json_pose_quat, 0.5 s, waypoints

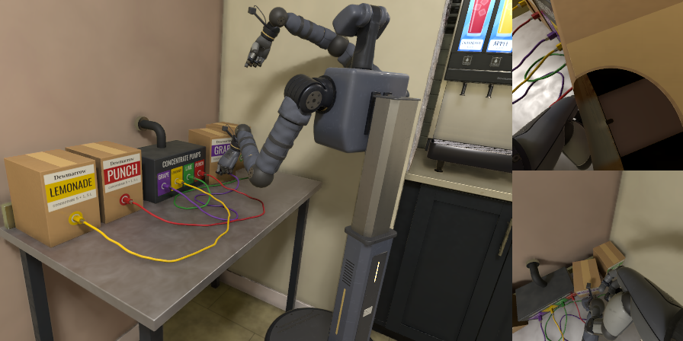R 456 229 543, -8 54 -84, 89 -34 -30, 16, tips 16 25 106, 17 68 108, 6 43 74, -10 40 66, -22 39 60. L 532 257 57, 41 -32 -86, 21 -88 42, 9, tips 13 -32 106, 18 -66 108, 6 -45 62, -10 -43 56, -22 -41 51. Base. Camera -729 903 523, 80 -52 -30, -52 -85 8
{"right": {"position": [0.456, 0.229, 0.543], "rotation": [0.260, -0.810, -0.513, -0.116], "gripper": 0.016, "thumb": [0.016, 0.025, 0.106], "index": [0.017, 0.068, 0.108], "middle": [0.006, 0.043, 0.074], "ring": [-0.010, 0.040, 0.066], "little": [-0.022, 0.039, 0.060]}, "left": {"position": [0.532, 0.257, 0.057], "rotation": [0.194, 0.953, 0.145, 0.184], "gripper": 0.009, "thumb": [0.013, -0.032, 0.106], "index": [0.018, -0.066, 0.108], "middle": [0.006, -0.045, 0.062], "ring": [-0.010, -0.043, 0.056], "little": [-0.022, -0.041, 0.051]}, "base": [0.000, 0.000, 0.000]}

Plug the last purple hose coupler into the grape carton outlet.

{"right": {"position": [0.455, 0.228, 0.543], "rotation": [0.260, -0.811, -0.511, -0.117], "gripper": 0.015, "index": [0.017, 0.069, 0.107], "middle": [0.006, 0.043, 0.073], "little": [-0.021, 0.039, 0.059]}, "left": {"position": [0.514, 0.254, 0.057], "rotation": [0.190, 0.946, 0.153, 0.212], "gripper": 0.016, "thumb": [0.016, -0.025, 0.107], "index": [0.017, -0.069, 0.108], "middle": [0.006, -0.044, 0.073], "ring": [-0.010, -0.040, 0.063], "little": [-0.022, -0.040, 0.056]}}
